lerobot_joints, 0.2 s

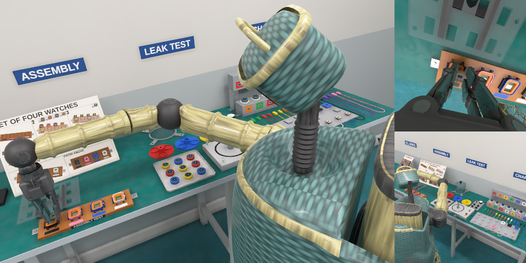R joints 97 -1 92 70 99 94 -78, 759 271 833, -5 1 -100, -49 -87 2, 20. Torso joints 414. Base. Camera -84 485 1459, 56 -67 -49, -80 -59 -11
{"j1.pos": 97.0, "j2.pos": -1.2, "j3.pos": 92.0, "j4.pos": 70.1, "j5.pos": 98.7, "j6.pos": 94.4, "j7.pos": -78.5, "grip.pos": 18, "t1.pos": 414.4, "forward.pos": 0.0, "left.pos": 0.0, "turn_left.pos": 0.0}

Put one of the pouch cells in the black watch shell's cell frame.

{"j1.pos": 96.8, "j2.pos": -2.2, "j3.pos": 91.7, "j4.pos": 68.7, "j5.pos": 98.4, "j6.pos": 93.8, "j7.pos": -77.9, "grip.pos": 15, "t1.pos": 414.5, "forward.pos": 0.0, "left.pos": 0.0, "turn_left.pos": 0.0}
